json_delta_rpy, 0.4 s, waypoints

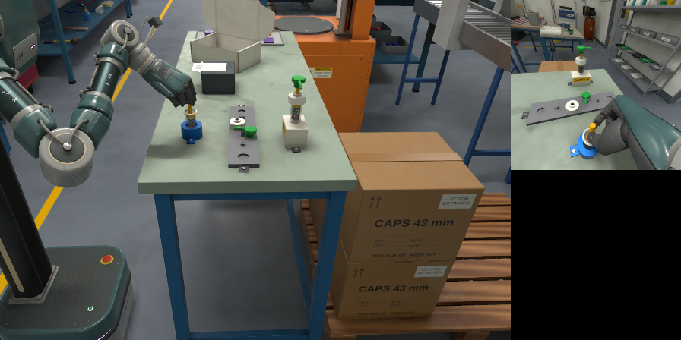R 502 -16 106, 28 38 -88, 81 -59 0, 0, tips 16 35 124, 16 55 125, 7 46 63, -10 43 56, -22 42 51. Base. Camera 619 -1002 554, 5 83 -56, 100 -5 2

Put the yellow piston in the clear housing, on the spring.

{"arm": {"position": {"x": -0.8, "y": 0.2, "z": -9.3}, "grip": 0.01, "thumb": {"thumb_x": 3.6, "thumb_y": 25.2, "thumb_z": -10.7}, "index": {"index_x": 4.9, "index_y": -25.8, "index_z": -12.8}, "middle": {"middle_x": 0.0, "middle_y": 0.0, "middle_z": -0.1}, "ring": {"ring_x": -0.2, "ring_y": 0.4, "ring_z": -0.3}, "little": {"little_x": 0.3, "little_y": 0.0, "little_z": 0.1}}, "base": {"forward": 0.3, "left": -0.6, "turn_left": 0.0}}
